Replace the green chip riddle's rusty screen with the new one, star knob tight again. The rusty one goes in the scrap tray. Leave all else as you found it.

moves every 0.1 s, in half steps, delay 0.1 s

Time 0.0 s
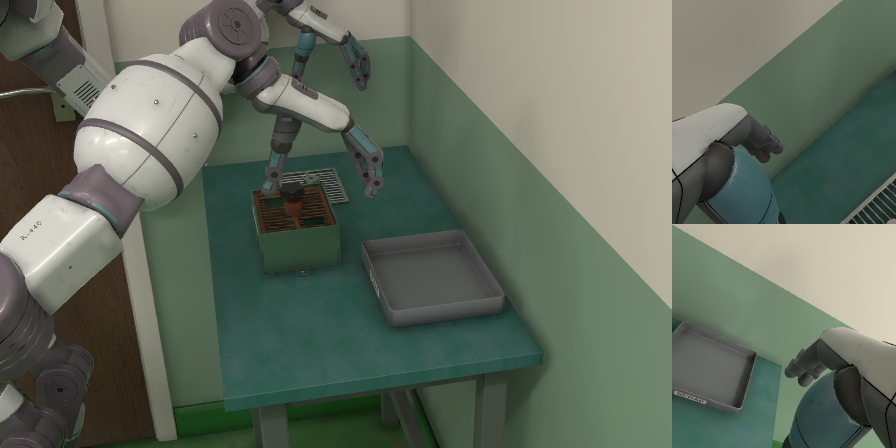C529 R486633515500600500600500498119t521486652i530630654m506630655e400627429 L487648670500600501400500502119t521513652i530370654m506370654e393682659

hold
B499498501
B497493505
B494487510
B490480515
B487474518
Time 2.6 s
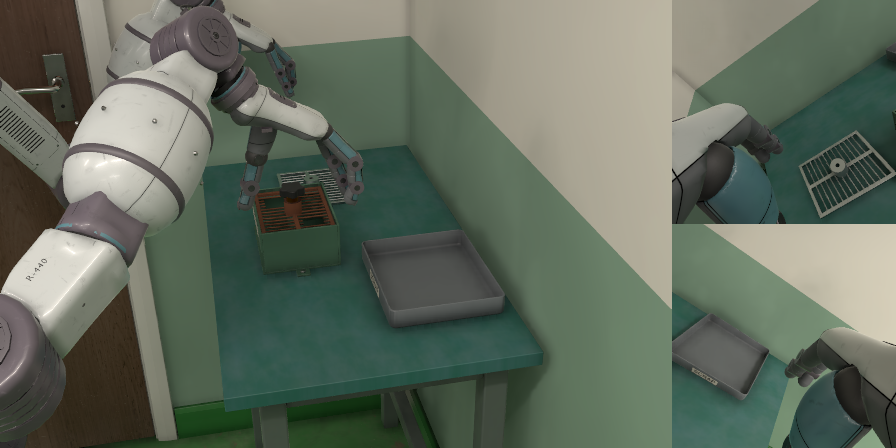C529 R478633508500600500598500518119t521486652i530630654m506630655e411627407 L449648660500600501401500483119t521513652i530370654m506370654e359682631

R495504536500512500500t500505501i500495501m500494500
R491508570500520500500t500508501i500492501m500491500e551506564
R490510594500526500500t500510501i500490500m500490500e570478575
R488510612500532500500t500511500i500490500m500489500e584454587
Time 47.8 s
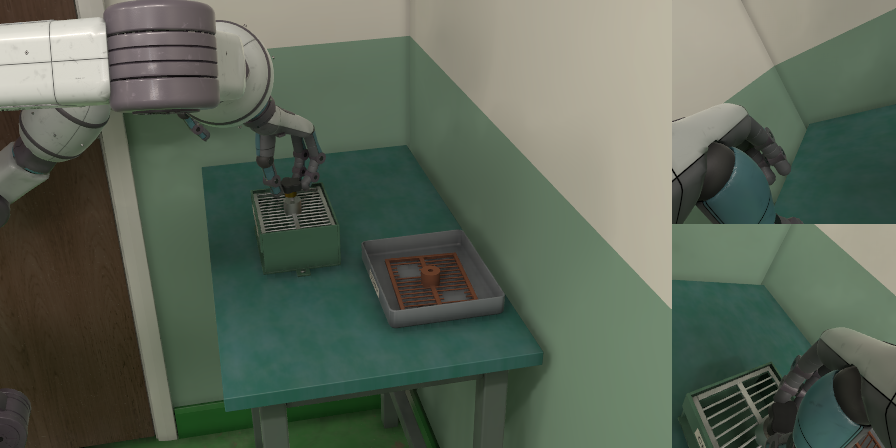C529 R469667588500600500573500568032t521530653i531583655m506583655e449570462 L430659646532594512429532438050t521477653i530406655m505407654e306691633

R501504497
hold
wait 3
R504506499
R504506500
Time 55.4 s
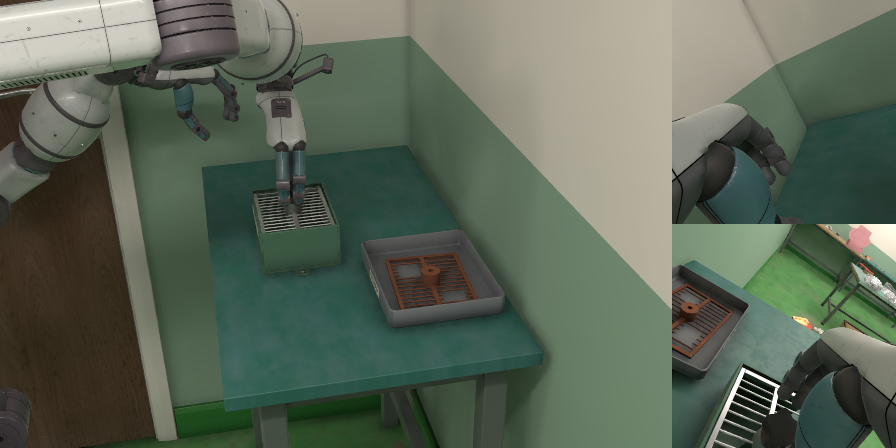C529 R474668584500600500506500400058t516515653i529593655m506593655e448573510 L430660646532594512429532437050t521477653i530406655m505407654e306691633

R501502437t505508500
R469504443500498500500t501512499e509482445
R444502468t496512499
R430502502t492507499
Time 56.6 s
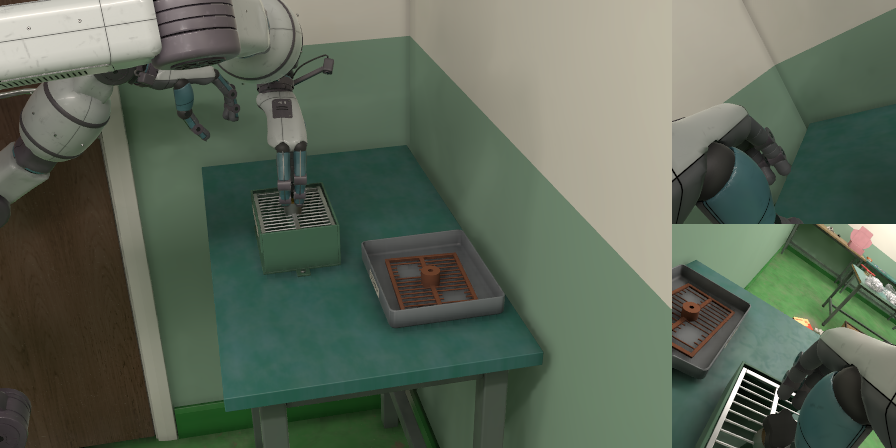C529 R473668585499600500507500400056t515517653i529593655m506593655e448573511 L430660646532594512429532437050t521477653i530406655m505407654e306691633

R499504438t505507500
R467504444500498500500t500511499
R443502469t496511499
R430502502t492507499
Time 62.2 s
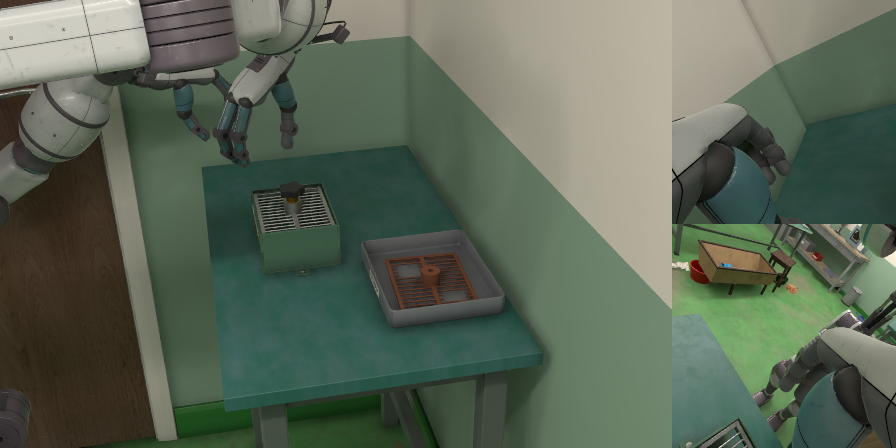C529 R460643573501600501425501433074t521510653i530605654m506605655e450568492 L430660646532594512429532438050t521477653i530406655m505407654e306691633

R482492477499486503500
R494498490
hold
hold
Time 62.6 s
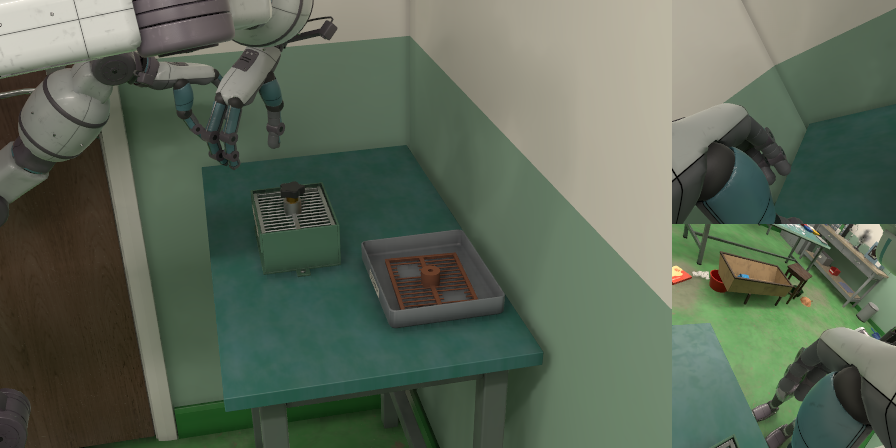C529 R456642569500600501431500427075t521510653i530605654m506606655e450562488 L430660646532594512429532438050t521477653i530406655m505407654e305691632

hold
hold
hold
hold
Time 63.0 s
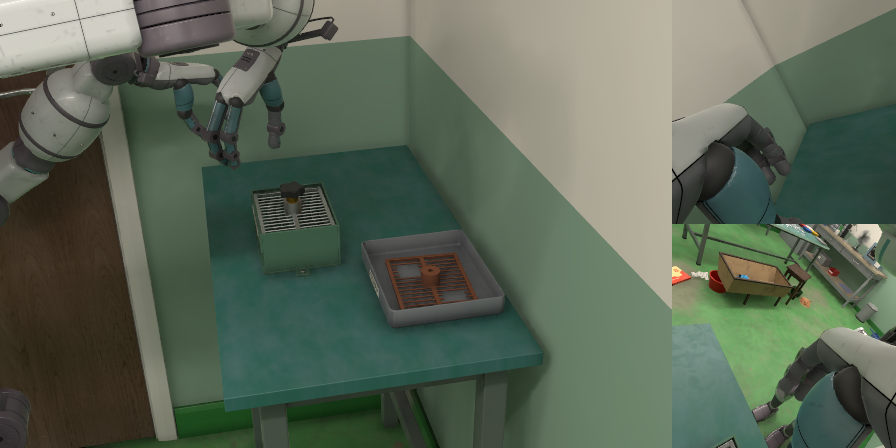C529 R456642569500600500431500427075t521510653i530605654m506606655e450562488 L430659646532594512429532438050t521477653i530406655m505407654e306691633

hold
hold
hold
hold
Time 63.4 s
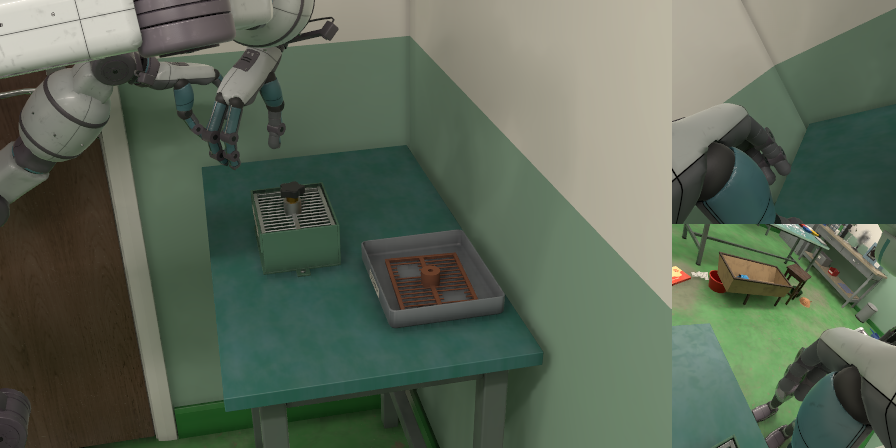C529 R456642569500600500431500427075t521510653i530605654m506606655e450562488 L430660646532594512429532438050t521477653i530406655m505407654e306691633

hold
hold
hold
hold
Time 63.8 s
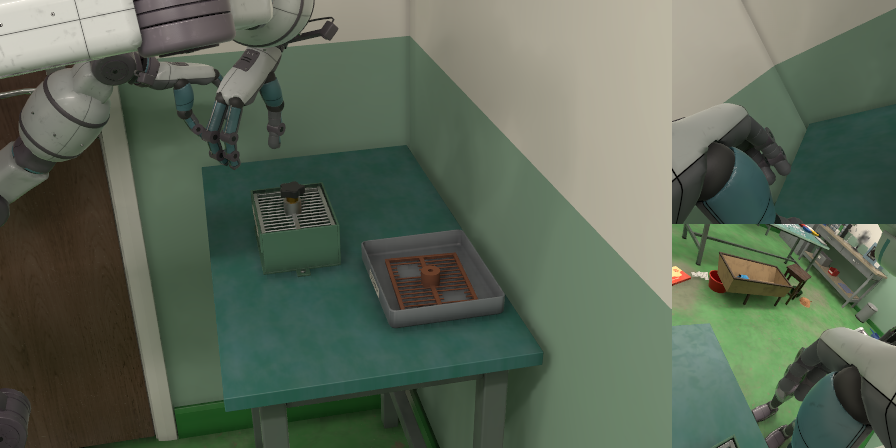C529 R456642569500600500431500427075t521510653i530605654m506606655e450562488 L430660646532594512429532438050t521477653i530406655m505407654e306691633

done
